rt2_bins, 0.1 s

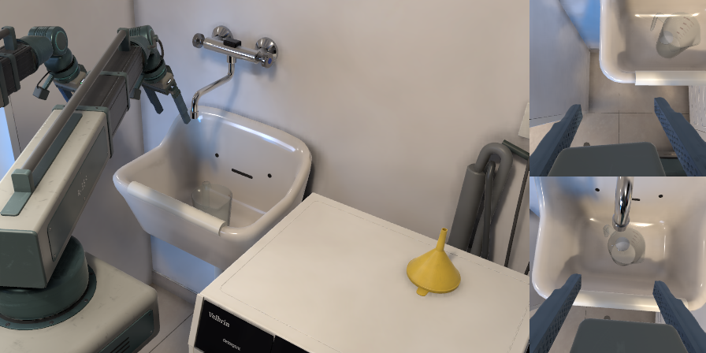R 732 191 1026, 42 0 -91, 0 -100 0, 80. L 606 350 1027, 42 4 -91, 9 -100 0, 80. Camera -307 -746 1718, 72 45 -53, 55 -83 4

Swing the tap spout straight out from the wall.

1 128 128 128 128 128 128 1 128 128 128 128 128 128 0
